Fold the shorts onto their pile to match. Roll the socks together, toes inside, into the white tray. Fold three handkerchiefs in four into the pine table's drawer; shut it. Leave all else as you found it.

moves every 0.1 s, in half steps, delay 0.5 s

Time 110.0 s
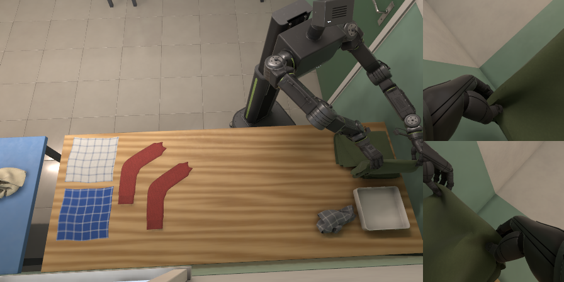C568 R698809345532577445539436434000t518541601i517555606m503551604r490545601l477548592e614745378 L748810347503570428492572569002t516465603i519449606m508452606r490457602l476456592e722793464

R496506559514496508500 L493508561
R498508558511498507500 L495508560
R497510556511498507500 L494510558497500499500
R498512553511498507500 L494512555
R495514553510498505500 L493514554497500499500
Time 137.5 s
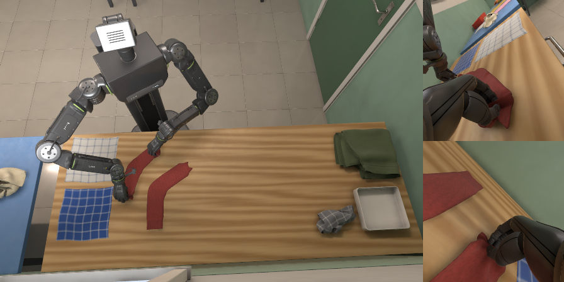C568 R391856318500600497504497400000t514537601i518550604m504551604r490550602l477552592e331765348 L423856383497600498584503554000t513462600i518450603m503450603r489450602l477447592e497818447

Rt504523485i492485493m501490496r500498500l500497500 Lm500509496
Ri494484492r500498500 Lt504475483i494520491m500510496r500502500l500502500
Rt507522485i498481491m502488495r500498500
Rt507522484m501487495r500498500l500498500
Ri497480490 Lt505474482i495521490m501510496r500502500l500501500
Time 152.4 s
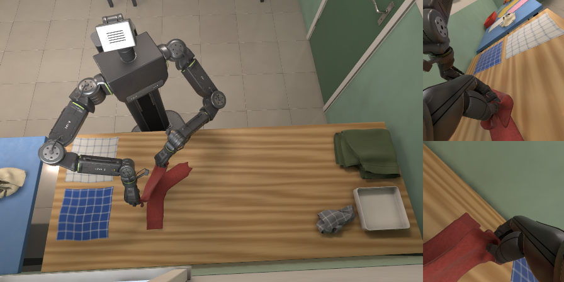C568 R414829309500600496504496400000t516540601i518553606m503550605r490545603l477546592e342757342 L440829357497600498583504556000t512458602i518450606m503453606r489458602l476457592e506798427

R532532487 L531534486
R534532483 L533534485
R534532483 L533534485
R531534486 L532534487
R529534487e547516492 L529536487
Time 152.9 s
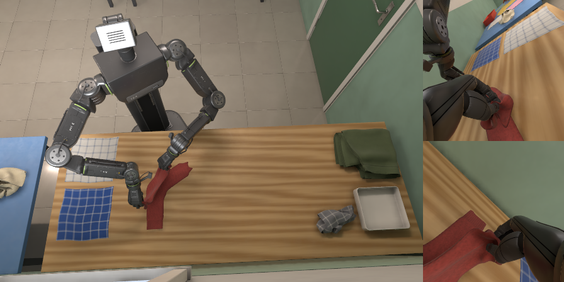C568 R417837307500600496504496400000t516540601i518553606m503550605r490545603l477546592e347761341 L443837355497600498583504556000t512458602i518450606m503453606r489458602l476457592e506800429

R527536486 L526536489
R525534487 L524536490
R521530489 L522530494
R516522492 L517524494
R510514496 L511514498
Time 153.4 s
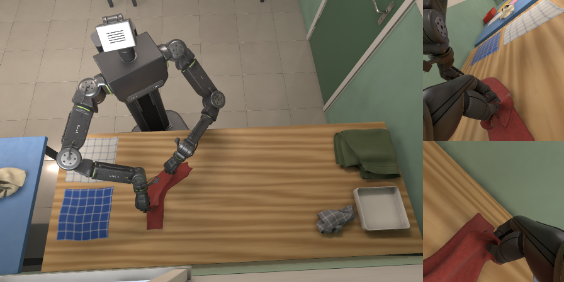C568 R424844303500600497504497400000t516540601i518553606m503550605r490545603l477546592e355765339 L450844352497600498583504556000t512458602i518450606m503453606r489458602l476457592e506801430

hold
hold
hold
R502500496 L509502506
R505502492 L516504511
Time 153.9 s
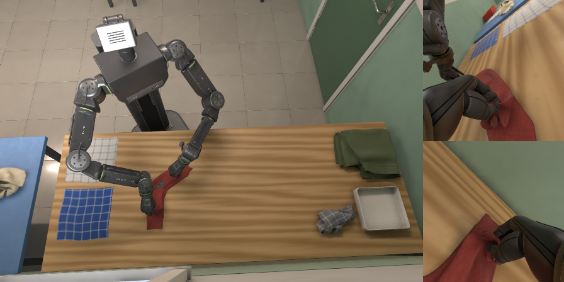C568 R429851300500600496504496400000t516540601i518553606m503550605r490545603l477546592e363769338 L454851349497600498583504556000t512458602i518450606m503453606r489458602l476457592e504803430

R507506489 L523506514
R507508489t503530479m501488494 L520508513
R504512491504500500500t501522487i499478492m501490496r500500499l500501500 L515512509t502492497i499512496m501505498r500499500l500498500
R503514493507500500500t498504498i499489497m500496498r500504500l500504500 L509514506499500503500t501503501i499506498m501501499r500495500l500496500
R500510496t497490503i501497499m500500499r500506500l500506500 L505512504t500511503i499501499m501498500r500492500l501494500
R500504496t498489503m500501500 Lt500512503m501499500r500494500l500495500
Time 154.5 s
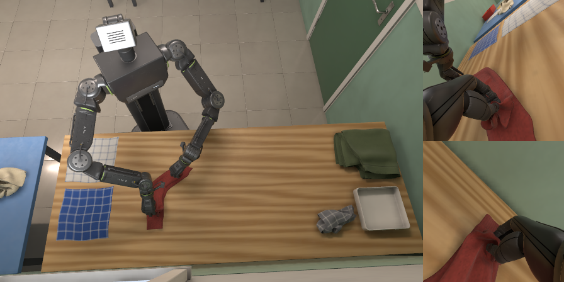C568 R429852299500600496504496400000t516540601i518553606m503550605r490545603l477546592e364770338 L456852350497600498583504556000t512458602i518450606m503453606r489458602l476457592e505803431

R500500496t497486503i502501499m500503500r500506500l500506500 Lt500514502i499498499m500497499r500494500l500494500
R500500496t498489501i501501499m500502500r500503500l500503500 L500500504i499498500r500498500
R500500496t498487500i500506500m500505500r500505500l500505500 L502500503t500511501i499496500m500495500r500496500l500495500
R500500496t498491500i500503500m500502500r500502500l500502500 L503500505t500510500i500496500l500496500
R501500494t499489500i499506501m500505501r500505500l500506500 Lt501510500i500494500r500496500l500496500
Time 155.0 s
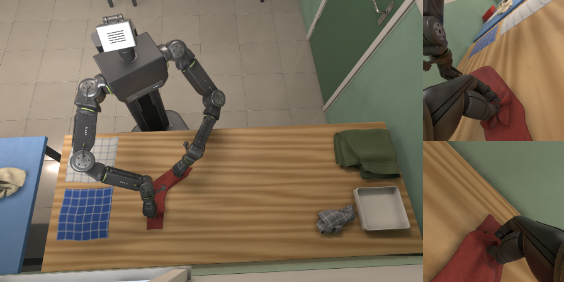C568 R430855297500600500504500400003t514535603i517551606m503550605r490549602l477550592e366771339 L459855351496600497583505556000t512464603i518451606m503452605r489453602l477453592e506804433

R501500494m500504500 L503500505t501509500i500494500m500497500r500497500l500496500
R501500494t500491499i500506500m500506500r500506500l500506500 L503500505t501508500i500497500m500497500r500497500
R500498493i500504500r500504500 L505500504t500507500i501498500m500495500r500497500l500497500
R500498493t501492499i500507500m500508500r500505500l500505500 L506500506m500497500
R500498493t501494500i500506500m500508500r500504500l500504500 Lm500500501r500500501l501500500
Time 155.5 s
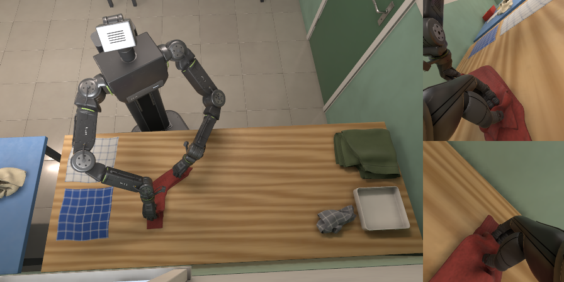C568 R430855296500600500504500400021t512521604i518554605m503554605r490555602l476556592e367771339 L459855352496600497583505556014t512475604i517448605m503448605r489448602l477446592e506804433

R500498493t501494500i500506500r500505500l500505500 L504500507t500499501i500498501m500498501r500498500l500497500
R500498493t501494500i500506500m500505500r500506500l501505500 L506500506i500499500m500499500r500499500l500499500
R499498491i500505500l500505500 L506500506
R499500491t500495500i500505500m500504500r500506500l500506500 L506500506t500502500i500498500m500497500r500497500l500497500
R500500493l500504500 L506500506i500496500m500496500r500496500l500496500
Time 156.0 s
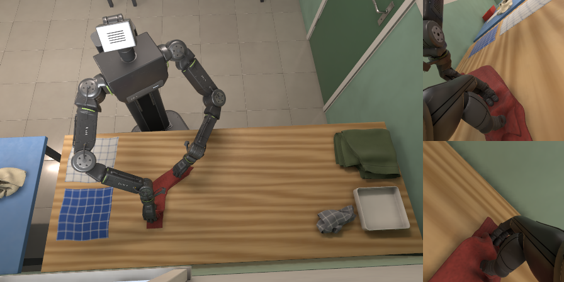C568 R430855294500600500504500400036t512512603i518561605m503561605r490561602l476563592e367771339 L460855352496600498583505556027t513483604i518443605m504443605r489443602l476442592e506804434

R500498493t500496500i500505500m500505500r500505500 L506500506r500496500
R500498493t500498501i500503500 L506500506t499506501i500496500m500496500r500496500l500496500
R500498493t500498501i500504500m500505500r500504500l500504499 L506500506t499507501
R500498493t500499501i500503500r500504500 L504500507t499508501i500497500m500497500r500497500l500497500
R500498493t500499500i500504500m500504500r500505500l500505499 L504500507t500508500
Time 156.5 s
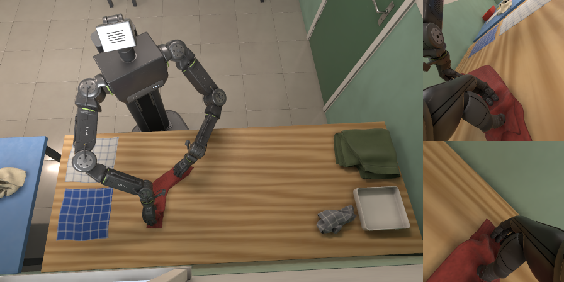C568 R430855292500600500504500400053t513504603i518569605m503569605r490569603l477571592e368772339 L461855353496600498583505556025t513480604i518442605m503442605r489442602l477440592e507804435

R500498493t500499500i500504500m500503500l500504499 L505502504t500509500i500497500m500497500r500497500l500497500
R501500494t500498500i500504500m500504500r500504500l500504499 L505502504t500508500
R502498496t500497500i500504500m500504500r500504500l500503499 L505500504t500509500i500497500m500496500r500497500l500497500
R501498497t500498500i500503500 L506500506t500509500i500497500r500497500
R501498497t500497500i500504500m500504500r500504499l500504498 Lt500509500i500497500m500497500r500497500l500497500
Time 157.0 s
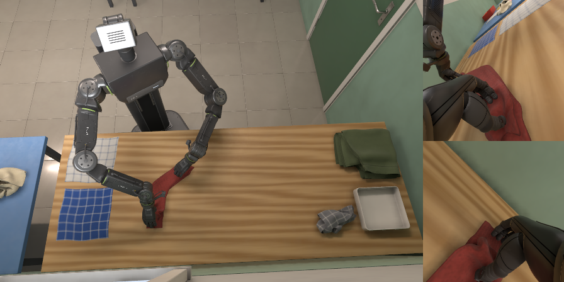C568 R430855290500600500504500400064t513498604i518574605m503575605r490575603l477576591e369772339 L462855354496600498583505556034t512483604i518437605m503437605r489436602l477434592e508804436

R501498497 Lt501507500i500497500m500497500
R499496498i500503500m500503500r500503500 L502498503m500498500r500498500
R500492500 L503494505
R500480500t499501500e502486496 L503484505t501503500
R500470500 L502472503t500495500i500503500m500501500r500504500l501504500
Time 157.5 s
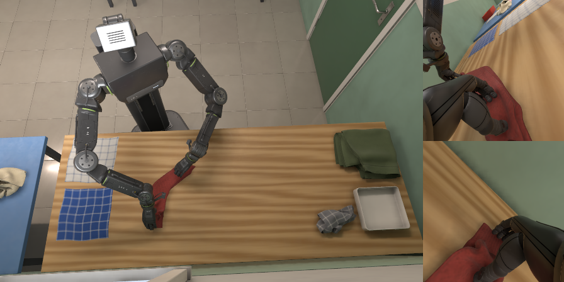C568 R430855288500600500504500400073t513495604i518580605m503580605r490581603l477581589e369772339 L463855354496600498583505556045t512491604i518433605m503433605r489432602l476431592e508804436

R500462500t500502500 L501464502t500485500i500507500m500503500r500506500l501506500
R498462501 L501462502t501476497i499511499m500506499
R500464500 L499464503t500499500i500497500m500499500r500497500l500496500
R498470501 L501470502
R501480502 L502480503
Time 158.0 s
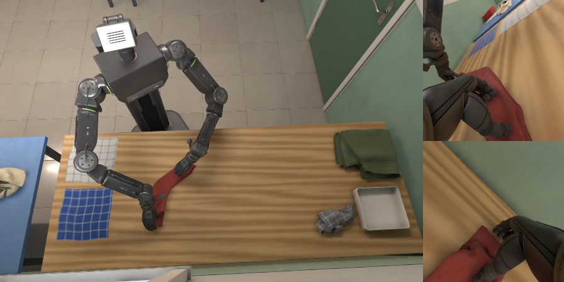C568 R431854288500600500504500400079t513492604i518584605m503584605r490585602l477582589e369771338 L463854355496600498583505556054t513497604i518430605m503430605r489430602l476428592e509804437

hold
hold
R499498503 Lt500501500
hold
hold
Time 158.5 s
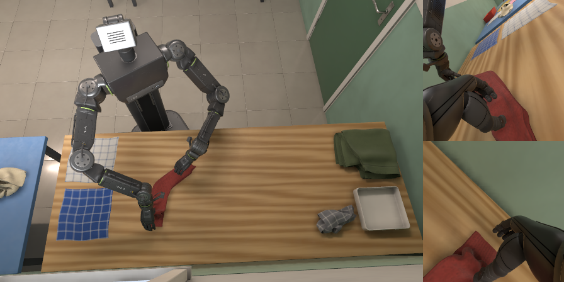C568 R430846287500600500504500400077t513494604i518584605m503584605r490585602l477583589e367767338 L464846355496600497583505556044t513488604i518432605m503431605r489431602l477428592e511801437

hold
R499498506t500502500i500498500m500498500r500498500l500499500
R500498507t500509502i500496501r500495500l500498501
R499498510t500504500i500498500m500498500r500499500
R500498512t500506501i500498500m500498500r500495500l500498501
R498496513497500499500t500518500i500491501m500495500r500496500
R498496513t500502500i500497500l500496501
R499496514t500500499i500497499m500495500r500496500l500497501
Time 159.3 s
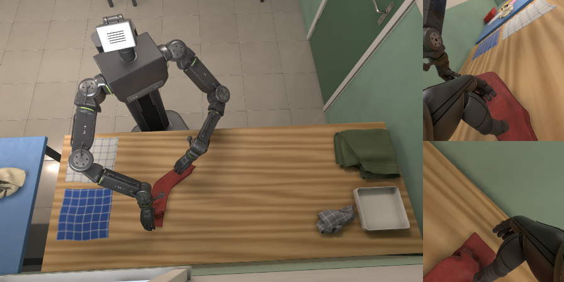C568 R430846287500600500504500400075t513495604i518583605m503583605r490584602l477581589e367767338 L464846355496600498583505556048t513491605i518430605m503430605r489430602l477428592e512801437

R499498514498500501500t500497499i500500499m500495500r500496500l500497501
R501498516i500497499m500495500r500496500l500498501
R501498516497500499500t500505500i500497500m500498500r500494500l500496501
R499498517497500499500t501519498i500488500m500495500
R499498517496500500500t500504500i500495500l500496500
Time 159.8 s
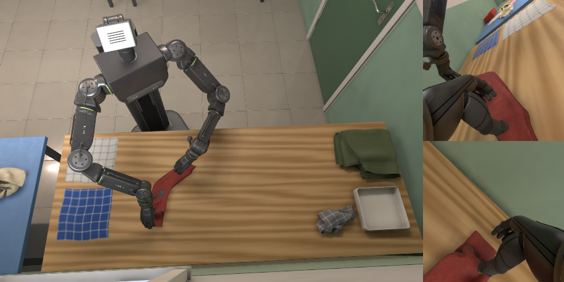C568 R430845289500600499504499400056t513508605i518576606m503578605r490578602l477577591e365767338 L464846355496600498583505556048t513491605i518430605m503430605r489430602l477428592e512801437

R499498517496500500500i500495500m500495500r500497500l500497500
R499498517496500500500t500503500i500497500r500495500l500496500
R500498519494500499500t501514498i500492500m500497500
R500502519t500499500i500499500m500499500
R500514519496500500500t499495500i500501500m500498500e507506500
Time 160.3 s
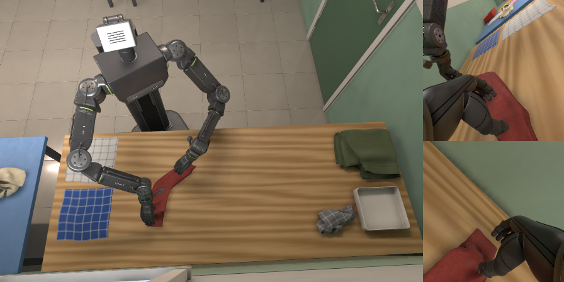C568 R430845292500600497504497400049t513511605i518572605m503573605r490571602l477573592e365767338 L464846355496600498583505556048t513491605i518430605m503430605r489430602l477428592e512801437

R498526520t499491501m500498500e510508501
R499530522i500501500
R499526522
R500520523
R500514523
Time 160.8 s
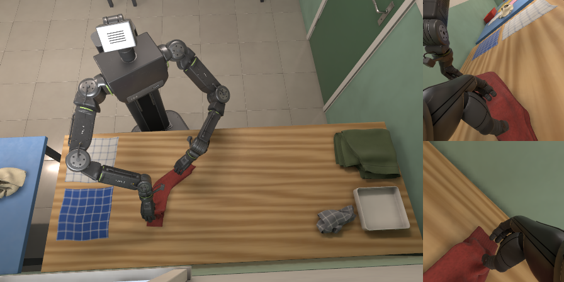C568 R430845295501600494504494400030t514522604i518563605m503567605r490566602l477568592e363767338 L464846355496600498583505556048t513491605i518430605m503430605r489430602l477428592e512801437

R499512522
R499510517
R498512513
R499512510
R500512507
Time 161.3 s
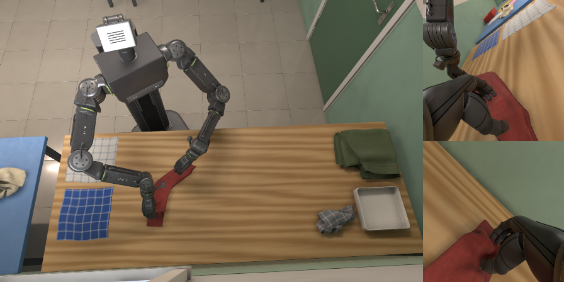C568 R430851299500600493504493400039t512513605i518565605m503565605r490566602l477568592e365769338 L464846355496600498583505556048t513491605i518430605m503430605r489430602l477428592e512801437

R500508507
R500504504
hold
R499502503
Rt501498500
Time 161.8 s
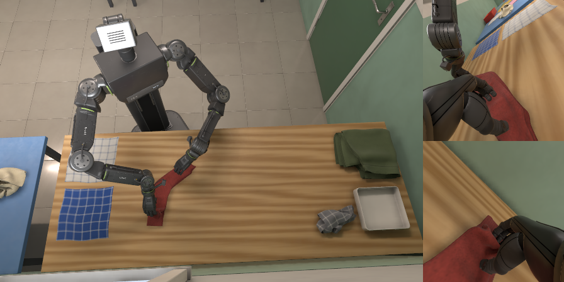C568 R430854302500600493504493400039t512513605i518565605m503565605r490566602l477568592e365771339 L464846355496600498583505556048t513491605i518430605m503430605r489430602l477428592e512801437

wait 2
R500502500t501494500i500502500m500503500r500503500l500502500
R499502498t501493500
R500502496502500499500t501490500i500505500m500505500r500505500l500504500
R500502496t501492500i500502500m500502500r500502500l500502500
R499502494t501489500i500505500m500505500r500505500l500503500
R499500494t501492500i500502500m500502500r500502500
R499500494t501489500i500506500m500505500r500505500l500503499
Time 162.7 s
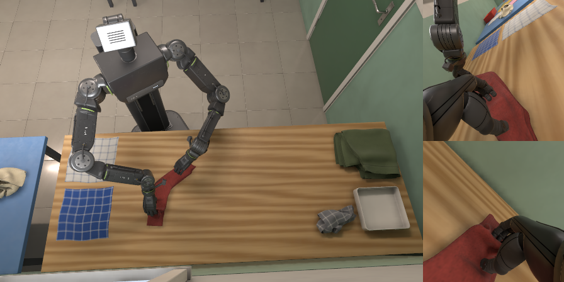C568 R430855303500600493504493400040t512514604i518566605m503566605r490567602l477569592e365772339 L464846355496600498583505556048t513491605i518430605m503430605r489430602l477428592e512801437

R500502493t501492500i500503500m500502500r500502500l500502499
R500502493501500502500t501490499i500506500m500506500r500506500l500505498
R500502493t501493499m500504500r500504500l500503499
R500500493t501492499i500505500m500506500r500506500l500504499
R500500493500500500500i500504500
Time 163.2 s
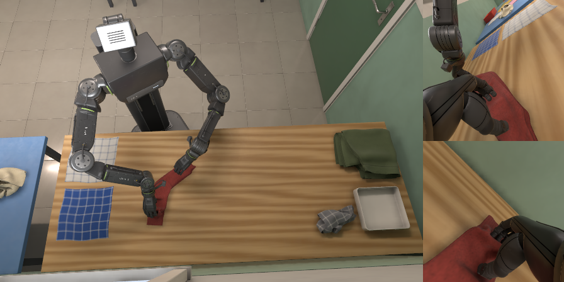C568 R430855301501600494504494400054t513505604i518571605m503572605r490572602l477573592e365772339 L464846355496600498583505556048t513491605i518430605m503430605r489430602l477428592e512801437

R500500493502500499500t500494499i500505500m500505500r500505500l500504499
R499500494t500497500l500504498
R499500494t500496499i500504500m500505500r500505500l500505498
R500498496t500498499
R501496497500500500500i500503500m500503500r500503499l499504498
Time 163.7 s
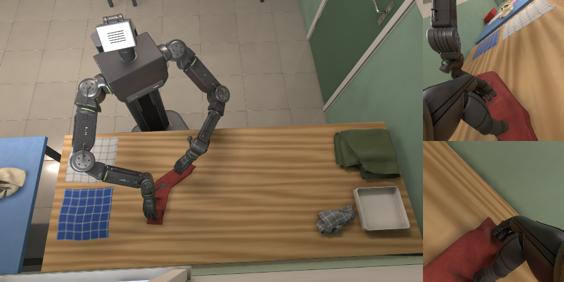C568 R430855299500600495504495400070t513495604i518578605m503578605r490578603l477578590e366772339 L464846355496600498583505556048t513491605i518430605m503430605r489430602l477428592e512801437

R499492498
R499480498t499501500
R499470498t499503501
R500458500t499504502e497476495
R501454502
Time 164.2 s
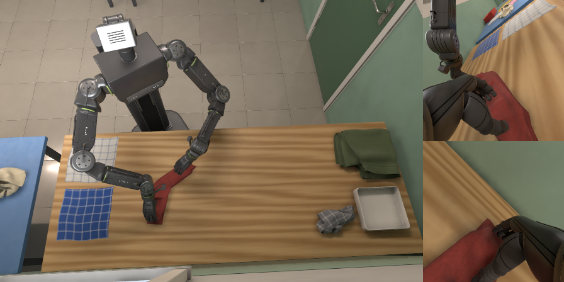C568 R430855298500600496504496400080t514489603i518584605m503584605r490585603l477584588e366772339 L464846355496600498583505556048t513491605i518430605m503430605r489430602l477428592e512801437

R501458502
R499466503
R498476501
hold
hold
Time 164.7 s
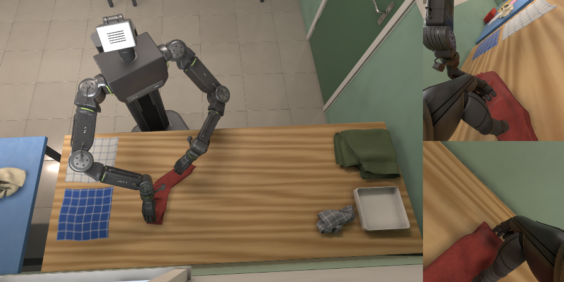C568 R430851297500600496504496400080t512490603i518586605m503586605r489586602l476586587e365769338 L464846355496600498583505556048t513491605i518430605m503430605r489430602l477428592e512801437

hold
hold
R505494509500492500500t500501500m500499500r500498500l500499501 L510492508498496501500t500501500
R508488514500482500500t501509502i499497501m500497500r500496500l501497501 L523484514498492501500i500499500m500499500r500499500l500499500
R513480520500470500500t500502500i500499500m500498500l501500500 L537476522498488501500
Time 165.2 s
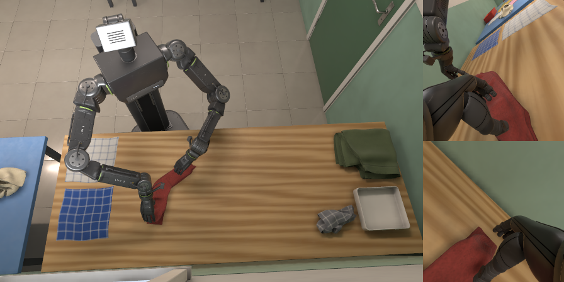C568 R430844297500600496504496400080t512493604i518586605m503586605r489586602l476586587e363766338 L464846355496600498583505556048t513491605i518430605m503430605r489430602l477428592e512801437

R516474526500464500500t500504500i500497500m500496500r500496500l500497501 L546470525498486501500t500501500
R518472529500460500500i500499499 L553466529498486501500m500499500
R519472531500456500500t500503500i500500499m500496500r500497500l500497501e479478501 L557464531498484501500t500501500i500499500r500499500
R520474532500454500500t500502500i500502499e484476501 L559464532499484503500e538476547
R519476535500454500500t500503500i500500498m500496500r500497501l500497502 L560466533499484503500t500501500m500499500l500499500
R523478537500456500500i500503499m500499500l500499501 L558470533499484503500t500501500
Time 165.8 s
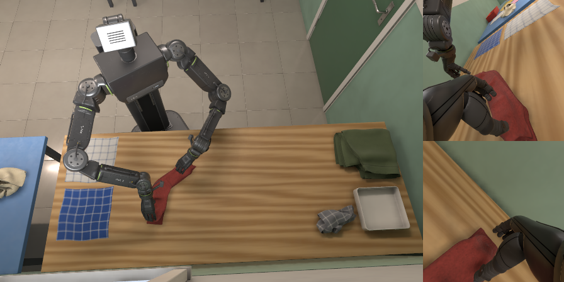C568 R432842299501600496516496401073t513497605i518583606m503583605r490583602l477583588e360764338 L468843357495600496580506560049t513492605i518429605m503430605r489429602l477427592e515800442

R524484539500456500500t501515500i500499500m500496500l500498501 L555474532498484501500
R525490541502456499500t500502500i500503499r500497500l500497501 L551478530498486501500l500499500
R526496543502454499500t500502499i500495499m500496500r500496500l500496501 L548482529498486501500
R530498545502454499500t500500499i500500499m500499500r500497500l500498501 L547486530498486501500l500499499
R535498549500454500500t501514499i500496501m500496500e518484496 L544488529498488501500
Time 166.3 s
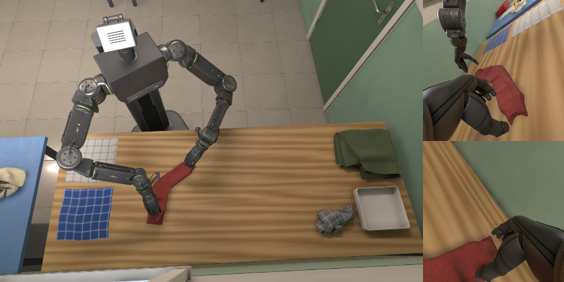C568 R435837304501600496543496410066t513500605i517579607m503579605r490579602l477580589e357760338 L479837363494600495573508568051t513492605i518429605m503429605r489428602l477427592e521796450

R538498554500456500500t500501500i500499500m500498500r500498500l500498501 L542488530498488501500
R542498556500458500500t500499500i500496499m500496500r500496500l500496500 L542488530498488501500
R543500558500458500500t499497500i500498499m500499500r500498500l500498500 L542490530498488501500
R544498560500460500500t500509499i500501500m500498500 L542490530498490501500
R543498563500460500500t499500500i500498500m500498500r500498500l500499500 L539490530498490501500
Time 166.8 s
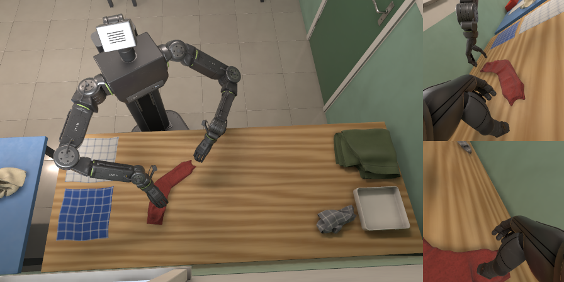C568 R441836313502600497570496429057t513506604i517578606m503575605r490575602l477576591e356758338 L490832369494600493565509576052t512493605i518429605m503428605r489428602l477425592e526793460

R543498563502460499500t500499500i500495500m500496500r500496500l500496500 L538490531499490503500
R542498561502458499500t500496501i500496500 L537492529498488501500
R538500559500456500500t500501500i500496500m500496500r500496500l500496500 L537492526498488501500
R537500557500454500500t500502500i500495500e549482500 L535496526498488501500e502490522
R534500554500452500500i500496500r500498500e548484501 L533496522497488502500e504482530
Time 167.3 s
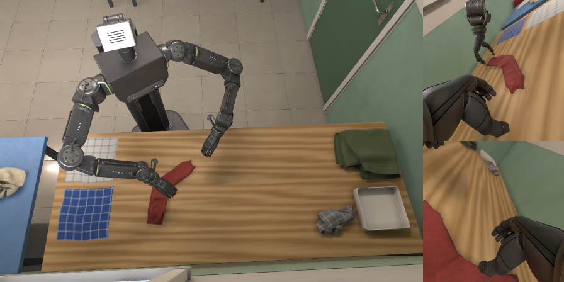C568 R450836324503600498589496454049t513511604i517575605m503571605r490572602l477573592e362756337 L499830375494599491558511581052t512493605i518429605m503428605r489428602l477428592e529789469

R530500552500454500500t500501500i500495500l500499500e546484502 L530496522498488501500
R524504551500454500500t500506500i500498500m500498500r500499500l500499500e549490503 L530498522498488501500
R523514549501456502500t500501500i500498500m500499500e540506504 L530498519500490500500
R522522547499454503500t500505500i500497500m500498500r500499500l500499500e534534502 L529498517500492500500
R520534548499454503500t500499500i500498500m500499500 L528500518500492500500
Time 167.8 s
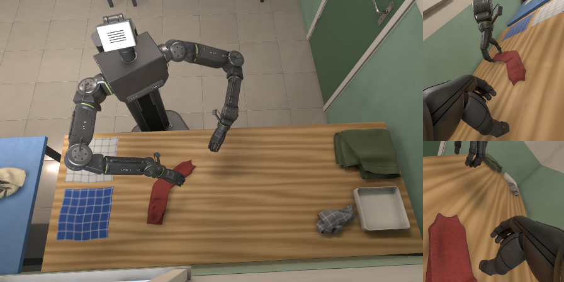C568 R459836337503600499599497484043t513512604i517570605m503566605r490567603l477568592e371752337 L507828380494599489551513585052t512493605i518429605m503428605r489428602l477428592e530785478

R518538548499452503500i500499500r500498500l500499500 L527498516500492500500
R516542544501454502500 L524498516500492500500
R514540541500456500500i500499500l500499500 L523498514500494500500
R511536533500462500500 L519498512500494500500
R509528525500470500500 L515498509
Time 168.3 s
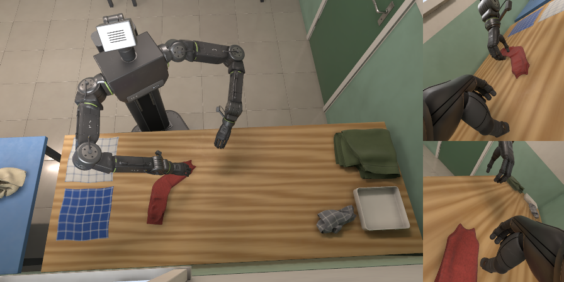C568 R465839348502600500598498521035t513516604i517564606m503564605r490566603l477567592e381755337 L515828385494599488544514589052t512493605i518429605m503428605r489428602l477428592e531781484

R503518517500482500500
R501508509t500501500
hold
hold
hold
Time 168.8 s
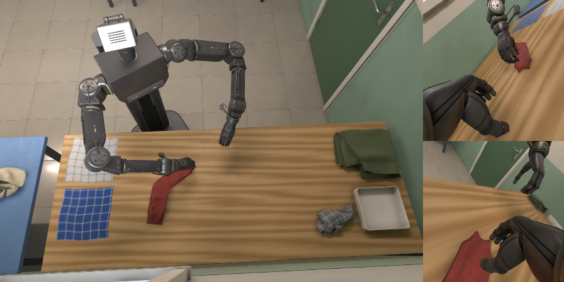C568 R469847357500600500586500550036t512515604i517563606m503564605r490564603l477566592e385768339 L520828388494599487539514591052t512493605i518429605m503428605r489428602l477428592e531779488

hold
hold
R496500500 L496498500
R494500499
hold
L496498500
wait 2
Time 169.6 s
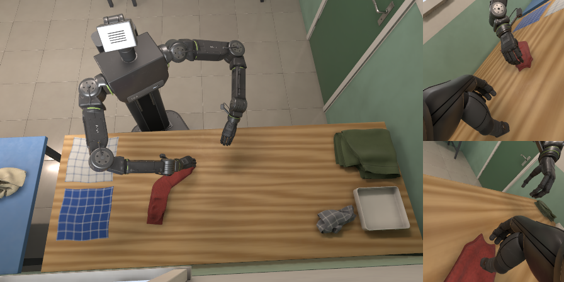C568 R469849358500600500583500555035t513516604i517563606m503564605r490564603l477566592e386770339 L521828388494599487538514591052t512493605i518429605m503428605r489428602l477428592e531779488

hold
R494502499t500498500i500502500m500501500r500501500l500501500
R491508496t500497500i500503500m500502500r500502500l500502500
R488514496501500497500m500503500r500503500l500503500
R488516496
R491518496t500498500i500501500
R494518499
R496518500
